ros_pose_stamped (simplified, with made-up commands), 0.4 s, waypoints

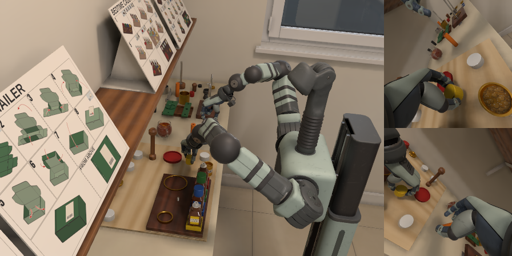R 401 -277 181, 0 1 -100, 99 -13 0, 15, tips 13 20 104, 13 58 105, 5 37 62, -8 34 55. L 456 -149 63, 1 -1 -100, -54 84 -1, 27, tips 13 -18 104, 20 -57 105, 6 -58 105, -9 -35 48. Base. Camera 320 1165 977, 9 -86 -51, -99 -14 6
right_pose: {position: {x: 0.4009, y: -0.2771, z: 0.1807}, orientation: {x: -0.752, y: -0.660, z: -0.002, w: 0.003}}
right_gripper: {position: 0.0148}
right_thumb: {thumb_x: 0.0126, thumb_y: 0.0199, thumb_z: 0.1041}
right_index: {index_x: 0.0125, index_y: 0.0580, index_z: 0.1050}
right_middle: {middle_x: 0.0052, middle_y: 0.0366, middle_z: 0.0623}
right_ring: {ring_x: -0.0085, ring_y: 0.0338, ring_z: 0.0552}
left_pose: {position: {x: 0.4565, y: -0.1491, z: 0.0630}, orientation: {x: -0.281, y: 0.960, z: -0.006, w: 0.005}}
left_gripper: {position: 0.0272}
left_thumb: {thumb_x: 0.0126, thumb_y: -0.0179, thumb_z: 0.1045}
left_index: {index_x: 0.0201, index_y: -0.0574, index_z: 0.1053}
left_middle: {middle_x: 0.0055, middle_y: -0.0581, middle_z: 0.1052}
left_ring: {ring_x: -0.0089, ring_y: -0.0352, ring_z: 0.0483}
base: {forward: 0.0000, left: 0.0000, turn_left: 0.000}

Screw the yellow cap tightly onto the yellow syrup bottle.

right_pose: {position: {x: 0.4010, y: -0.2772, z: 0.1807}, orientation: {x: -0.752, y: -0.660, z: -0.002, w: 0.003}}
right_gripper: {position: 0.0151}
right_thumb: {thumb_x: 0.0124, thumb_y: 0.0196, thumb_z: 0.1041}
right_index: {index_x: 0.0124, index_y: 0.0577, index_z: 0.1050}
right_middle: {middle_x: 0.0051, middle_y: 0.0366, middle_z: 0.0625}
right_ring: {ring_x: -0.0085, ring_y: 0.0338, ring_z: 0.0553}
left_pose: {position: {x: 0.4519, y: -0.1120, z: 0.0853}, orientation: {x: -0.423, y: 0.906, z: -0.002, w: 0.004}}
left_gripper: {position: 0.0117}
left_thumb: {thumb_x: 0.0137, thumb_y: -0.0323, thumb_z: 0.1014}
left_index: {index_x: 0.0189, index_y: -0.0491, index_z: 0.1034}
left_middle: {middle_x: 0.0054, middle_y: -0.0518, middle_z: 0.1031}
left_ring: {ring_x: -0.0089, ring_y: -0.0355, ring_z: 0.0476}
base: {forward: 0.0001, left: -0.0001, turn_left: 0.000}
